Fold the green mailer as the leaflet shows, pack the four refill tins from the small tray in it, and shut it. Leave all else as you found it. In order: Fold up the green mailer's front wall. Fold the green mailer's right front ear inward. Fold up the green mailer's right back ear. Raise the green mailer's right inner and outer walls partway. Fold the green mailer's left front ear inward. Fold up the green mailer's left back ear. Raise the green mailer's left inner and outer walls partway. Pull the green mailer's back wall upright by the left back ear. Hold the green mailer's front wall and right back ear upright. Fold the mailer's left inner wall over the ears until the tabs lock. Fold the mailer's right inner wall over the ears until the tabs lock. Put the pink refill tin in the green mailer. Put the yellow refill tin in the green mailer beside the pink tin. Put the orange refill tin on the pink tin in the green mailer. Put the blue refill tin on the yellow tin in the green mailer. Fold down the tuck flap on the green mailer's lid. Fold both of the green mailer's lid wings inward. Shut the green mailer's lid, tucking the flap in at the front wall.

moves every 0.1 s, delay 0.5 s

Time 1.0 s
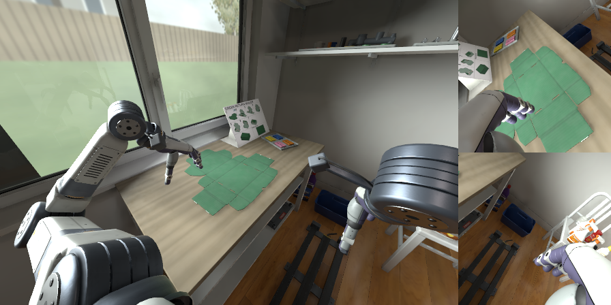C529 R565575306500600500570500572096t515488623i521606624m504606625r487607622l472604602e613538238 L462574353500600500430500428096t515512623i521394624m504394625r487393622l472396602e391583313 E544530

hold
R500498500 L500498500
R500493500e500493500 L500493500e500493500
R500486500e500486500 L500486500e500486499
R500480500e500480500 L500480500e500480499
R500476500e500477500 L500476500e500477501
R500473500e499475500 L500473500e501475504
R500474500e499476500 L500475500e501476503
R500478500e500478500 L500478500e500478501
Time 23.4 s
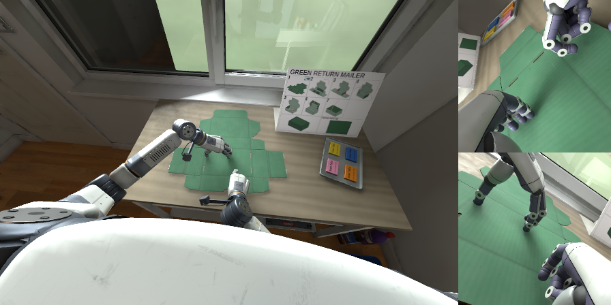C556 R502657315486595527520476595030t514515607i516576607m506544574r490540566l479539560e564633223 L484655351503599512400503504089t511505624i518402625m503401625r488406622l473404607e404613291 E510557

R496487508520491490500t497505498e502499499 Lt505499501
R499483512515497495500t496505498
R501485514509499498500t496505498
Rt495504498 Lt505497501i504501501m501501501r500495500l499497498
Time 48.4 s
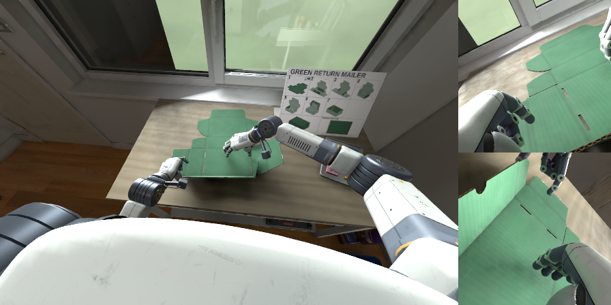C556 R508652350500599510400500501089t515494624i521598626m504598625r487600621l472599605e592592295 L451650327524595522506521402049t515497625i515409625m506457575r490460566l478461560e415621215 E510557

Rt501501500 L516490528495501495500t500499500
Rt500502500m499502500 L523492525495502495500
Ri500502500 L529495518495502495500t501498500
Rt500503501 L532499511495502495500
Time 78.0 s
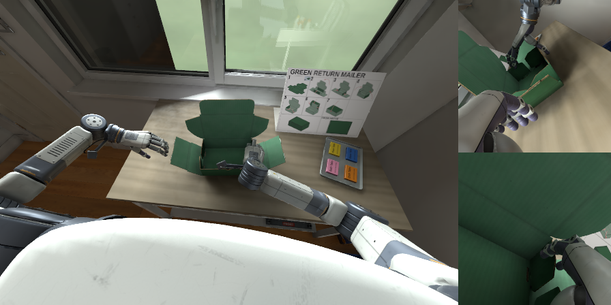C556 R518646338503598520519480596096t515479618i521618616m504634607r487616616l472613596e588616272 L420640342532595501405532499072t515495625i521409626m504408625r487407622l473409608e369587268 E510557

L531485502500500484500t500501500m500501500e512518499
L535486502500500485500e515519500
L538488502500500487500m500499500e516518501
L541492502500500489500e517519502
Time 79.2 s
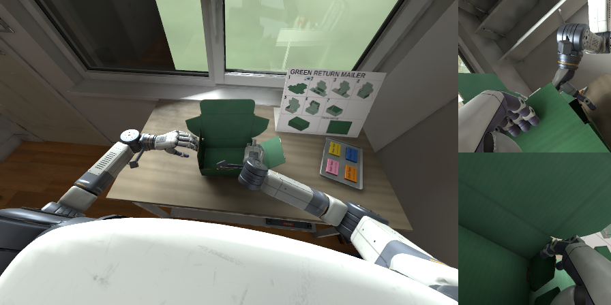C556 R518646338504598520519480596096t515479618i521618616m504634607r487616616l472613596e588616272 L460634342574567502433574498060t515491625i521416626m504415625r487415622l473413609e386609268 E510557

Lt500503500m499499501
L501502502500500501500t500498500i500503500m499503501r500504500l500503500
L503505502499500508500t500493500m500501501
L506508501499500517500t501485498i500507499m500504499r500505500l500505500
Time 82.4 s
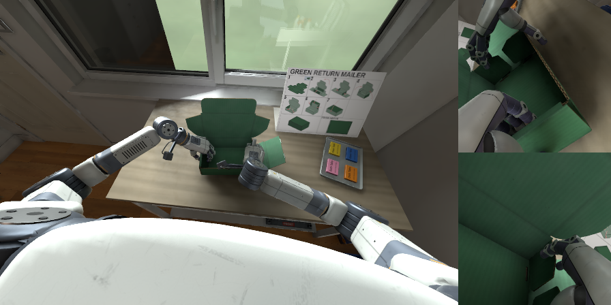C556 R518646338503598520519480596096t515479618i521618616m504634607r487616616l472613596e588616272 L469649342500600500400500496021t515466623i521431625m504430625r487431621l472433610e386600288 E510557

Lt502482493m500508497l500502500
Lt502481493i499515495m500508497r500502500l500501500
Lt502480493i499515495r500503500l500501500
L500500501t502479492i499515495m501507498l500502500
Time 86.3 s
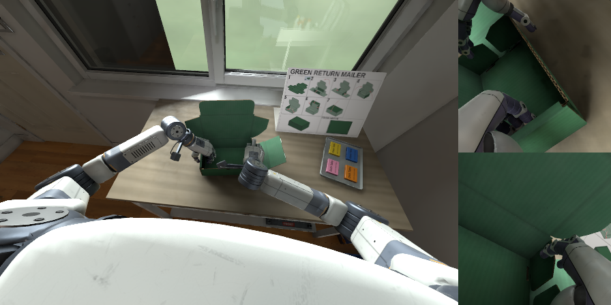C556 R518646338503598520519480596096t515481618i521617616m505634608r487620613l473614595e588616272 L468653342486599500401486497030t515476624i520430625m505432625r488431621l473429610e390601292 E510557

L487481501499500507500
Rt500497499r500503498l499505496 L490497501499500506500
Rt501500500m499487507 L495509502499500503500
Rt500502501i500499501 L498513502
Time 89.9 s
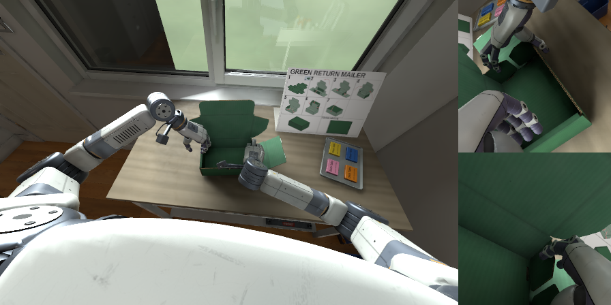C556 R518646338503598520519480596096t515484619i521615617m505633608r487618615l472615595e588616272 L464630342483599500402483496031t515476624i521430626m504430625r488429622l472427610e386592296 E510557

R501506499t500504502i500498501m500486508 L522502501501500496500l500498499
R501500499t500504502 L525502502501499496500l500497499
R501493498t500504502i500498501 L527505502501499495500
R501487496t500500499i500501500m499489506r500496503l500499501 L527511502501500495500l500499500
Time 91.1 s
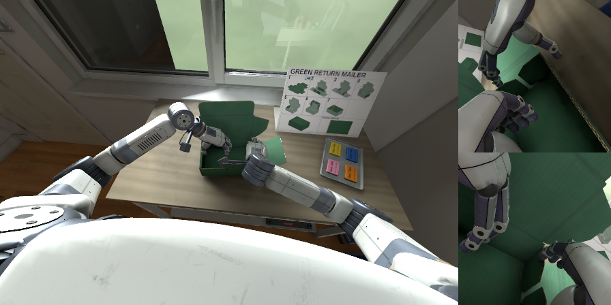C556 R519637335502599516512484598096t515484619i521616618m504620616r487619614l472614595e591614273 L484638343495600502400495495073t515497624i521410626m504409626r488409621l473408608e397602298 E510557

R552490513501472502500t500501500i500489500m500488500r500489500l500496502 L500515500
R546493513501475502500t500508500i500496500m500489500r500490500l500496501 L498515500m500499500
R541498514501476502500t500511500i500496500m500495500r500495500 L498517500i499498500
R534505512501476503500t500501500i500499500m500500501r500498500l500499500 L498517500i499497500m500498500
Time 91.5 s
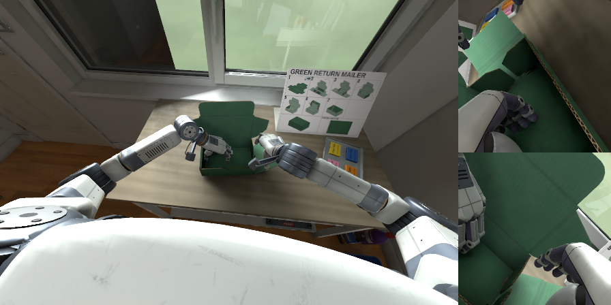C556 R532626335496599515474484595096t515490623i521600625m504605625r487603621l472598606e614598268 L485650343495600503400495496073t515497624i521410626m504409626r488409621l473408608e398606295 E510557

R529510511501475503500t500507501i500492500m500496500r500499500 Li499496500m500497500
R525515509501474503500t500501500i501500500m500499500
R522519508501471503500t501515499i500495500m500496499 Li499495501m500496501
R519522507501471504500t500497499i500502500m500499500l499504499
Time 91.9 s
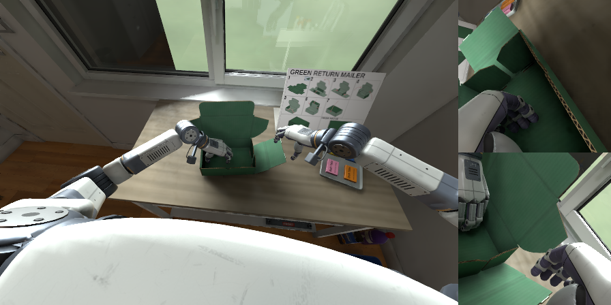C556 R553621341490599514438483576074t515499625i521587626m504589625r487588622l472589609e631577258 L485654344497600504400498495071t515497624i522411625m504411625r488409621l473408608e399607294 E510557

R518524507501470504500t500498499m500500501l500499500 Li499494501
R516523507501472504500m500501501l499503499 Li499493500
R514521507501475503500m500501500l500499500
R509515506500484501500l499505498 Li499492499
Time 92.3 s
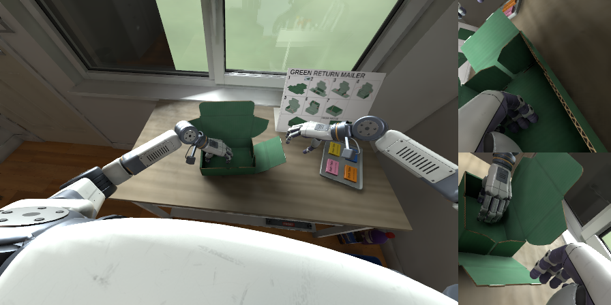C556 R566624344482598510415479549061t515508625i521583626m504585625r487586622l473584611e632576258 L485654344499600504400500496071t515497624i521412625m504411625r488409621l473408608e398607294 E510557

R504507504500493500500
Li499491499
hold
Li498491499
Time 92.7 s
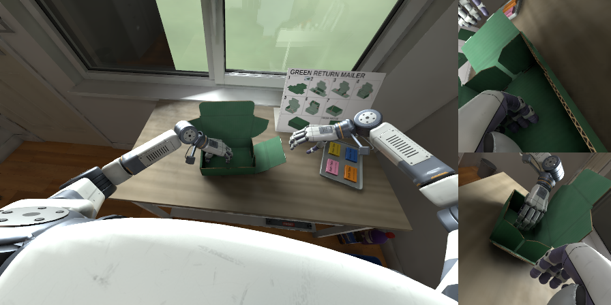C556 R573633346473596503404473510061t515509624i521584626m504585626r487586622l473582611e625583268 L485654344500600504400500496072t515497624i521412626m504409626r488409621l473408608e398607294 E510557

hold
R501503503 Li498490499
R502503504 Lm500500501
R502503504
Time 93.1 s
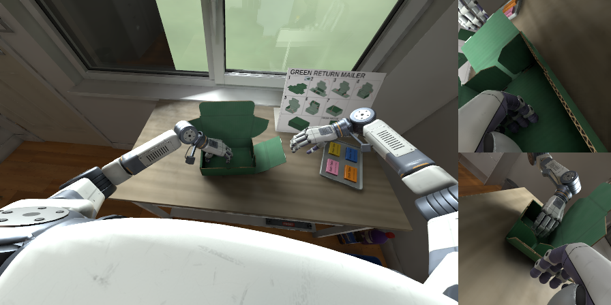C556 R575636346471596499404471495061t515509624i521584626m504585626r487586622l473583611e621585274 L485654344500600504400500496073t515497624i521411625m504408625r488409621l473408608e398607294 E510557

Li498489499
hold
hold
Ri500501500 Li498488499m500501500
Rt500496501i500505501m500502500r500501500
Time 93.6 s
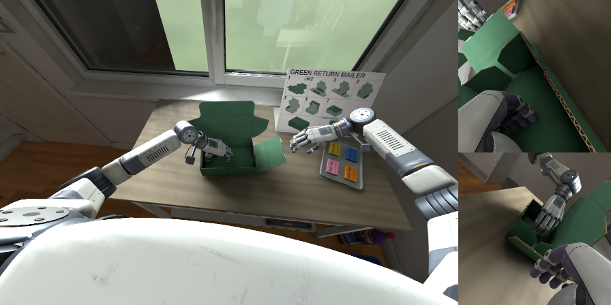C556 R576636347471596499404471496061t515509624i521584626m504585626r487586622l473583611e621585274 L485654344500600504400500496073t515497624i521411625m504408625r488409621l473408608e398607294 E510557

Rt500489501i500510501m500508501r500506501l499506498
Rt500484499i500516499m500515500r500513501l499509497 Li499487499
Rt500485498i500515498m500517499r500516500l499515494 Lm500502501
Rt500490498m500512499r500512499l500514494
Rr500508499 Li499487498m500501500
hold
Rl499506497 Li499486498
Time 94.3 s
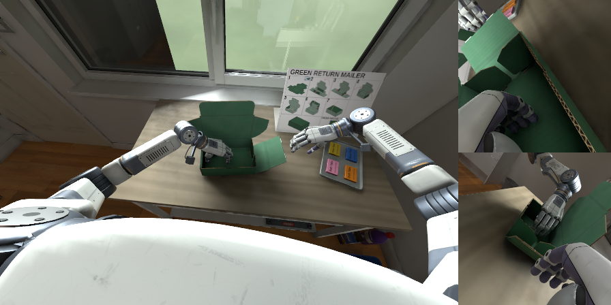C556 R576637347471596499404471496071t515503625i521591627m504589626r487588622l473584611e620585274 L485654344500600504400500496073t515497624i521411625m504408625r488409621l473408608e398607294 E510557

Li499486498
Rl498506497 Lm501501500
Rl498506497 Li499486497
R499505503499500501500t500516502i500490501m500490500r500490500l499489504
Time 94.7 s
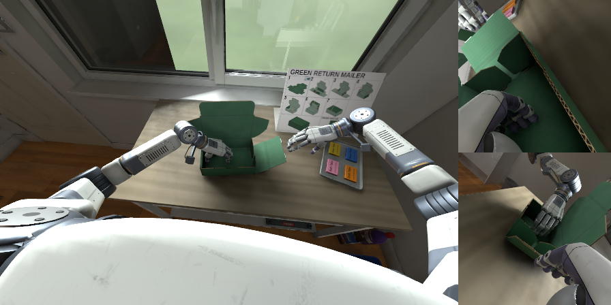C556 R576637347472596499404472496096t515488623i521604625m504606625r487606622l474596606e620585274 L485654344500600503400500496073t515497624i521411626m504409625r488409621l473408608e398607294 E510557

R495511502499500502500t500518502i500488501m500488500r500488500l500490505 Li499486497
R491515502499500504500t500515501i500489500m500488500r500489500l501493503 Li499487498
R489516502499501504500t500503500i500491499m500488500r500489500l500495501 Li500503501m499499502
R486514501499501505500t500504500i500498500m500495500r500496500 Li501507502
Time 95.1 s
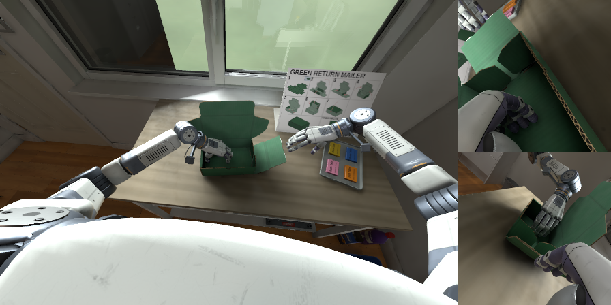C556 R576636347472596499404472496096t515488623i521604625m504606625r487606622l473601604e621585274 L485654344500600503400500496073t515497624i521410626m504409625r488409621l473408608e398607294 E510557

R482512500499500508500i500496500m500495500r500496500l500497501e493510501 Lt500492501i501511503m499498503
R478506501500500512500t500507500m500499500r500497500e492511502 Lt500487501i501513503m499500503
R476497501500500515500t500501500i500498500m500497500 Lt500484500i501515502m499501502
R473489501499500516500t500508500i500497500m500497500 Lt500484500
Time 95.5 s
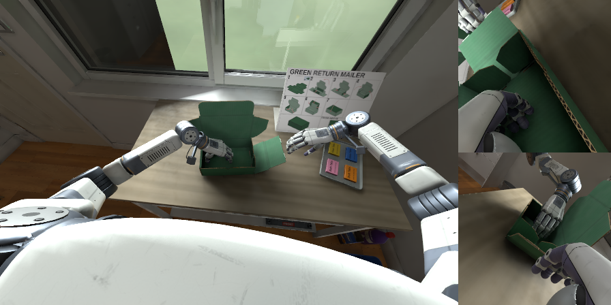C556 R573640347468595498405468496071t515505625i521590626m504593625r487593622l472592608e618587274 L485655344498600504400498496082t516501624i520396623m505412623r488409621l473408608e398607294 E510557

R470486501499500516500t500498500i500499500m500499500
R467486501499500516500 Lt501493501m499499502
R463487500499500514500i500501500 Lt501497501m499498502
R460490501499500512500e488511501 Lt501499500i500510501
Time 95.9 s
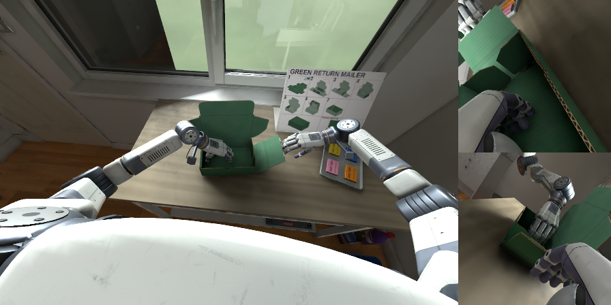C556 R564643346455589498411455497061t515510625i521585626m504586625r487587622l472588609e615591275 L486654344498600504400498496077t515497624i520399624m505413623r488409621l473408608e398607294 E510557

R459494501500500510500e487511503 Lt501501499i500509501m499497501
R459500501500500508500t500501500i500499500m500499500r500499500e485513503 Li500508501
R462507501499500506500t500506500i500497500m500498500e483514503 Lt501502500
R468512501499500504500t501514499i500493500m500496500r500496500l500497500
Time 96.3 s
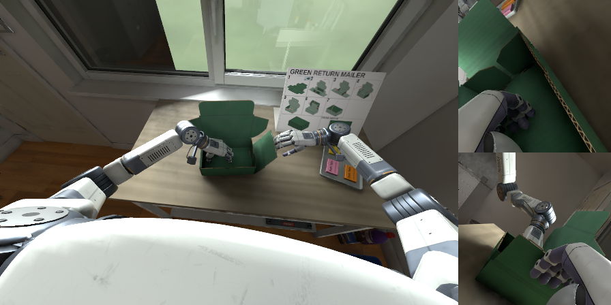C556 R550636346436576497424436497060t515509625i521584626m504584625r487586622l472588609e611597275 L486654344498600504400498495070t514492625i521402624m505413624r488409621l473408608e398607294 E510557

R477516501500500501500t501525496i500487499m500492499 Lt501503501
R483517501500500495500t501523495i500486498m500490498r500495500l500495500 Lm499496502
R488516502500500486500t499492501i500501500m500498500l500498500
R492512502501500481500t499485503i500501500m500499501r500495500l500495500
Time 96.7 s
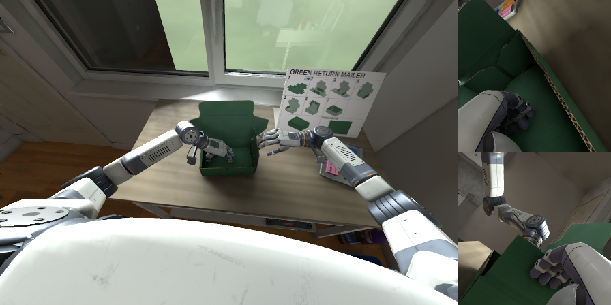C556 R533634345426567497433426498060t515509625i521584626m504584625r487586622l472588609e605602275 L486654344498600504400498496070t515493624i520402624m505413624r488409621l473408608e399607294 E510557

R492510501501500481500t499483503i500503501l500497500
R495506502500501482500t500495500
R497504502500500482500t500500499e510482510
R497505502500500480500t500504500i500498500r500494500l500494500e508479513
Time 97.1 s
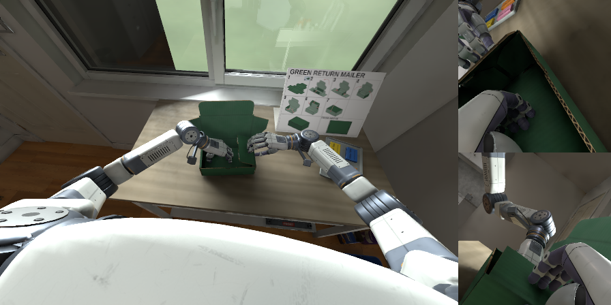C556 R524639345427569497431427498027t516532621i521574625m504576624r487581622l473582610e600606277 L486654344498600504400498496070t514493625i520402624m505414624r488409621l473408608e398607294 E510557

R496507502500500477500t500509499i500495499m500498499e505477517
R496510502501500476500e501477519
R497512502501500477500t500506499i500496499m500497500r500498499l500497500
R498514502500500480500t500503500i500497500
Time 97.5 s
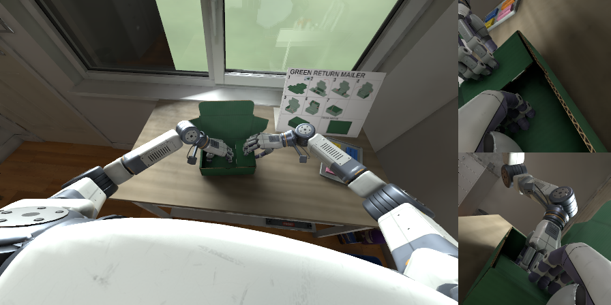C556 R522642345448586498415448497046t515515624i521577626m504577625r487577622l473579610e603601279 L486654344498600504400498496070t514493625i520402624m505414624r488409621l473408608e399607294 E510557

R498514502500500483500t500502500i500497500m500498500l500498500
R499513502500500487500t500503500i500496500m500498500l500498500
R500511502500500490500m500497500l500498500
R501509502500500494500t500503500i500496500l500498500
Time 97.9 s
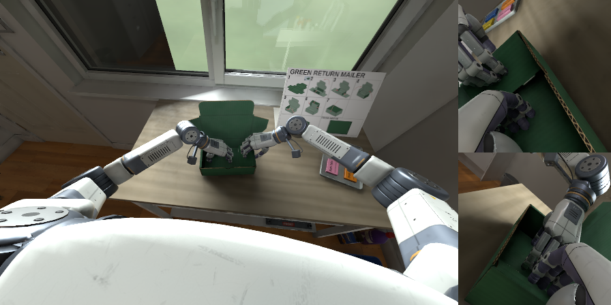C556 R522645345478598499402478496035t515524623i521574625m504575624r487572622l472573610e605592286 L486654344498600504400498496070t514493625i520402624m505414624r488409621l473408608e399607294 E510557

R501506502500500497500m500497500l500498500
R502503502t500503500i500496500m500497500l500498500
R503501502t500504499i500494499m500497500l500498500
R505500502499500501500t500506499i500493499m500496499l500498500
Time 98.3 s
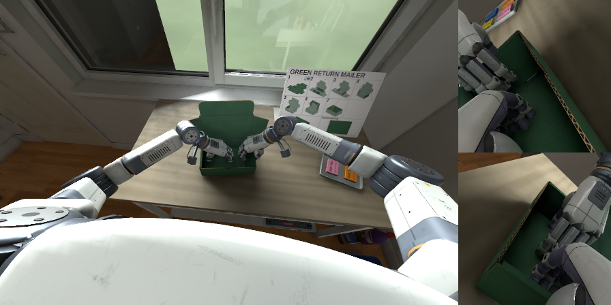C556 R522650345501600500400501497030t515527623i521571625m504573625r487571621l472571610e602587292 L486654344498600504400498496070t514493625i520402624m505414624r488409621l473408608e399607294 E510557

R505499502499500502500m500495499
R505498503500500503500t501506498i500491498m500494498l500498500
R505498503500500503500t501506498i500489498m500493498r500499500
R505497502t501506498i499488497m500492498
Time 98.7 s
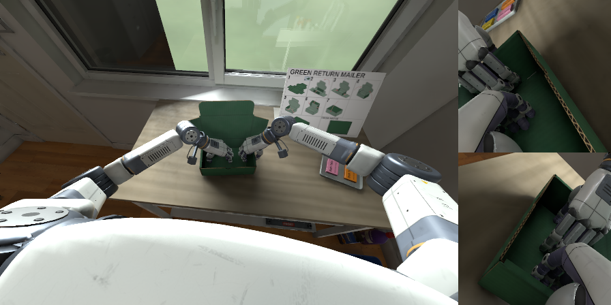C556 R523651345505600500400505497026t515530623i521571625m504571625r487571621l472568610e601587294 L486654344498600504400498496070t514493625i520402624m505414624r488409621l473408608e399607294 E510557

R504496502500500501500t501507498i499487497m501491498l501498499
R504496503t501507498i499486497r500498500l501497499
Rt500508498m501491497
R503498503t500509497i500486496m500491497l500499500
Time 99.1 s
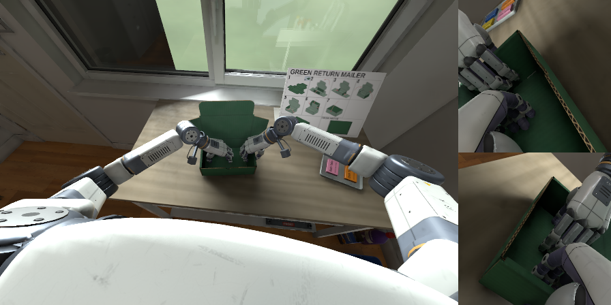C556 R524651345502600500400502496023t515533623i521571626m504571626r487571621l472566610e602587292 L486654343498600504400498496070t514493625i520402624m505414624r488409621l473408608e399607294 E510557

Rt501510497i500485496r500498500
Rt501511496m500490497
Rt501512496i499485496r500498500
Rt501513495i499484495r500497499
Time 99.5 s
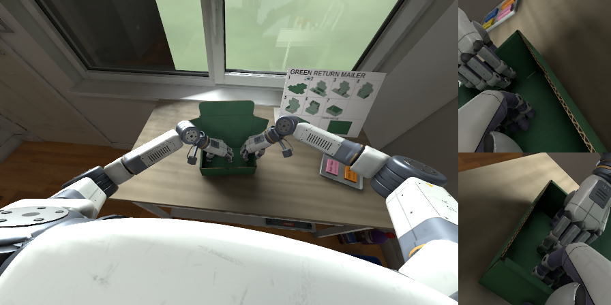C556 R524649345500600500400500496020t516535622i521570626m504570626r487570621l473565609e603587292 L486654343498600504400498496070t514493625i520402624m505414624r488409621l473408608e399607294 E510557

Rt501514494m500490496l500499500
Rt501517494i500482495m500488496
Ri500482495l500498500
Rt502518493i499482495
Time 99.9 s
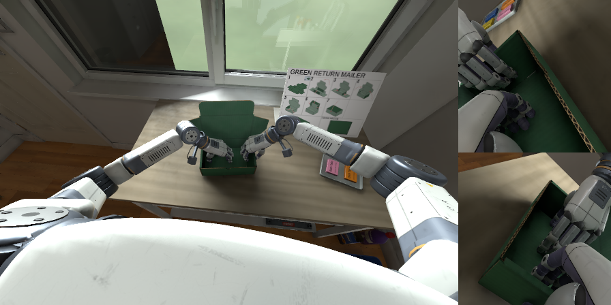C556 R524649344500600500400500496019t516535623i521569626m504569626r487569621l473565609e603587292 L486654343498600504400498496070t515493625i520402624m505414624r488409621l473408608e399607294 E510557

Rt502518493i499483495m501490497r500498500
Rt502519492i499484495m501491497l500498500
Rt502519491i500486495
Rt502521490i500485494m500493498r500498500
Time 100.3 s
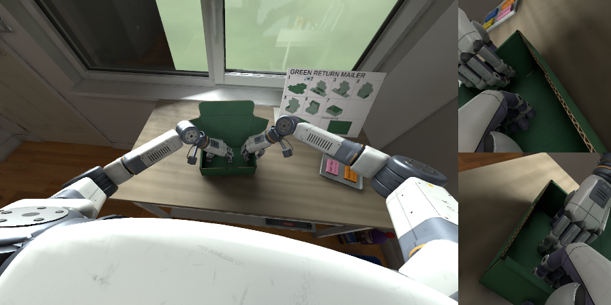C556 R524649344501600500400501496014t516537622i521566625m504567625r487567621l473564609e603587292 L486654343498600504400498496070t515493625i520402624m505414624r488409621l473408608e399607294 E510557

Rt502522490i499484494l500498500
Ri499484494m500492498r500498500
Rt502523489m500492497r500498500
Rt502524489i499483494m500491497l500498500
R499502502499500498500
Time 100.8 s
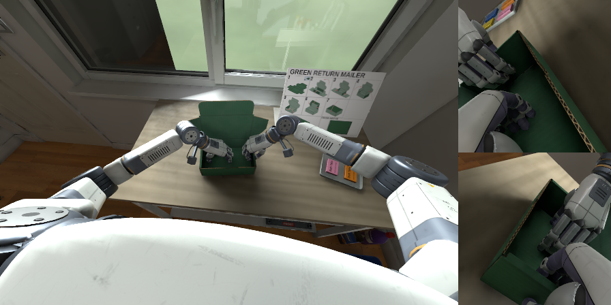C556 R525649345500600500400500496004t516541622i521560624m504560624r487564621l473561609e603587291 L486654343498600504400498496070t515493625i520402624m505414624r488409621l473408608e398607294 E510557

R498508502500500494500i499483493m501491496r500498500l501498499
R498513502500500491500t502526488i500483493m501491496l501498499
R499518502500501490500
R499521502499501490500t503527486m500492497r500498500
R499522502499500489500
R500519501499500491500
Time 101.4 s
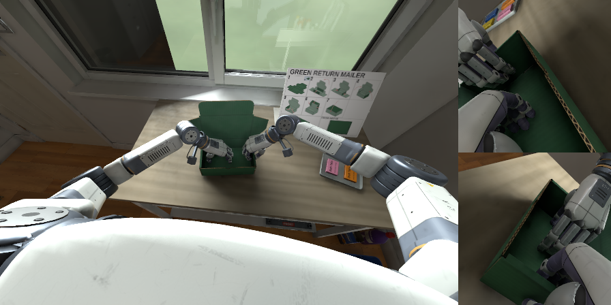C556 R524649345502600500400502496004t516540623i520559625m504559625r487562621l472560609e603587292 L486654344498600504400498496070t515493625i520402624m505414624r488409621l473408608e398607294 E510557

Rr501498500e495499504
R503516501
hold
Rr500498499
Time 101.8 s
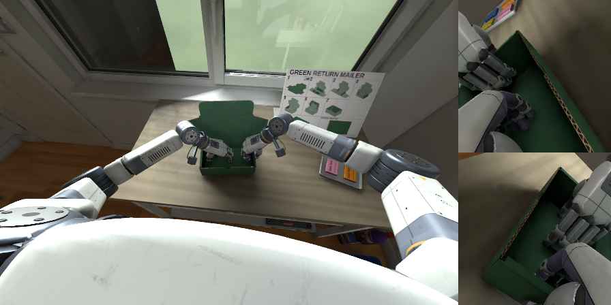C556 R524652346514599501401514497004t516538623i520557624m504557623r487559621l473558609e600585296 L486655344498600505400498495070t514493625i520402624m504414624r488409621l473408608e399607295 E510557

R503513501498500500500
R504509501498500504500
R504507501499500505500t502516494i500493498m500497499r500499500
R503507501499500503500t500499500i500499500m500499500r501500500
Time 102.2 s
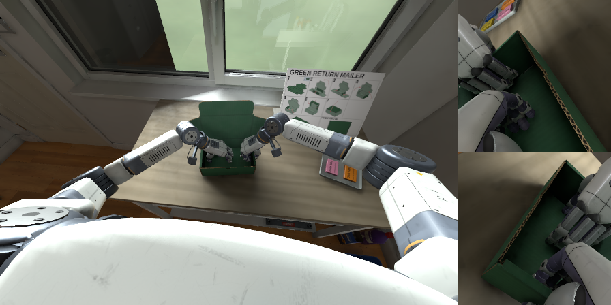C556 R524652346519598501402519497004t516537623i520555623m504556623r488557621l473558609e598583298 L486655344498600505400498495070t514493625i520402624m504414624r488409621l473408608e399607295 E510557

Rt500497500i500501500m500502500r500502500l500502500
Rt500496500i500504500m500504500r500504500l500505500
Rt500489500i500511500m500509500r500509500l500509501
Rt500490501i500513501m500512501r500510501l500510501
Ri501510501m500508502r499508501l499509500
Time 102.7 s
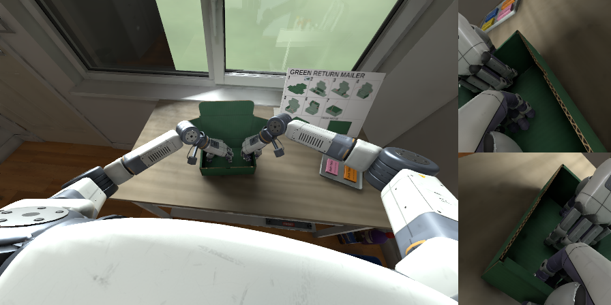C556 R524652345514599501401514497004t516537623i520556624m504557623r488557621l473558609e600584296 L486655344498600504400498495070t514493625i520402624m504414624r488409621l473408608e399607294 E510557

Ri501503500
R500495502i501499500
R499484502500500501500l500501500
R499470502500500503500
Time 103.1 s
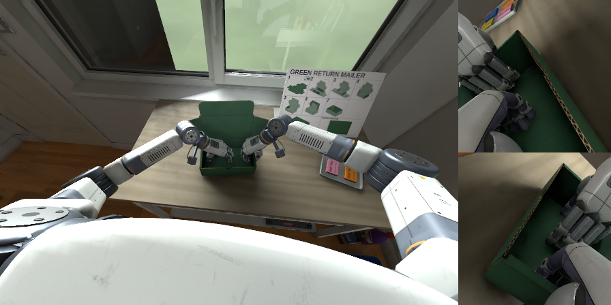C556 R524653345514599500401514497016t515531623i520562624m504562623r488562621l473563609e600585296 L486655344498600504400498496070t515493625i520402624m505414624r488409621l473408608e399607294 E510557

R499459501499500504500
R503460502499500501500
R510472503500500495500
R512488503500500493500e505483504
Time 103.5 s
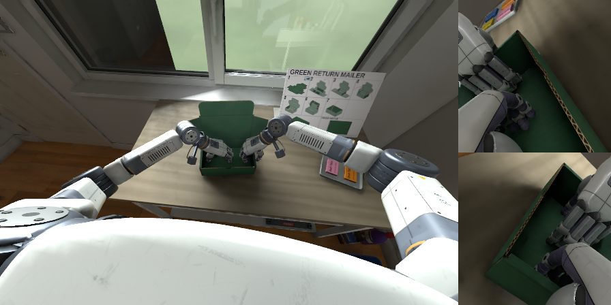C556 R525653345514599500401514497031t515524624i521570625m504570625r487570622l472572609e600585296 L486655344498600504400498496070t515493625i520402624m505414624r488409621l473408608e399607294 E510557

R508503502e502493502
R503512502499500498500
R502514502
R503515502
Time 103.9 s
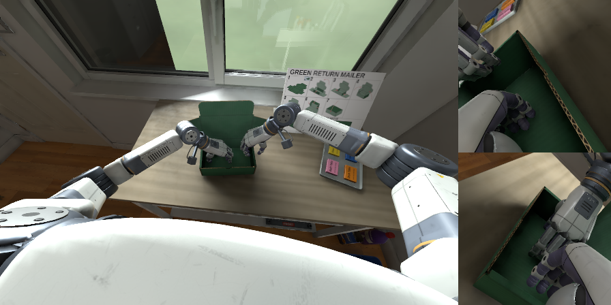C556 R525637345511599500401511497031t515524624i521570625m504570625r487570622l472573609e604579296 L486655344498600504400498496070t514493625i520402624m505414624r488409621l473408608e399607294 E510557

R505519502i500503501
R506522502m500503501
R508525502i499505502
R509526502i499506503m500505502
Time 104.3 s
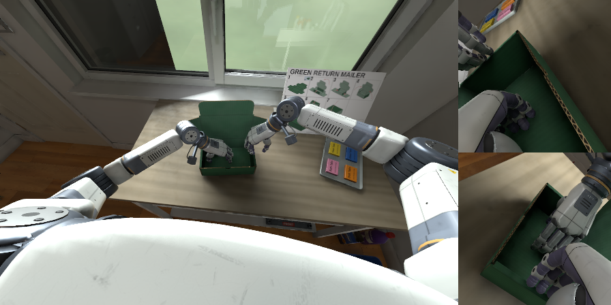C556 R528635345517599500401517497030t515524624i521568625m504570625r487570622l472573609e605575296 L486654344498600504400498496070t514493625i520402624m505414624r488409621l473408608e399607294 E510557

Ri499508504m500506503
Ri499509504m500507503
Ri499510504m500508503
Ri499512504m500508503
